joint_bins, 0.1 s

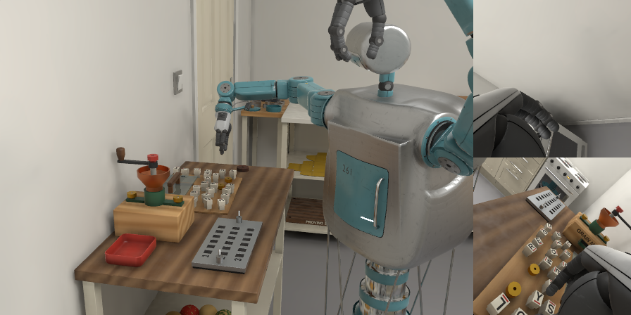R joints 94 116 -90 82 130 -82 -87, 240 -615 971, 0 0 -100, 65 76 0, 16, tips 15 25 124, 15 69 125, 6 43 74. L joints 147 41 -74 70 -90 115 -150, 451 300 1406, 0 0 -100, -100 0 0, 45, tips 15 -17 124, 21 -77 125, 4 -77 125. Torso joints 279. Base. Camera 985 899 1471, -45 -84 -30, -89 47 1

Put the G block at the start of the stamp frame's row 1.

129 125 118 126 130 134 122 35 128 128 128 128 127 128 128 128 128 128 128 128 128 128 128 128 119 128 128 128 128 128 128 128 128 128 128 128 128 128
